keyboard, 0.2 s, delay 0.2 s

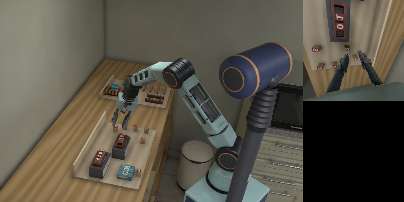R -97 982 1336, -24 96 15, -97 -22 -14, 38. Camera 1091, 4 53 85, 100 -7 0

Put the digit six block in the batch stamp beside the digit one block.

> a5 f10 w10 i2 q1 l3
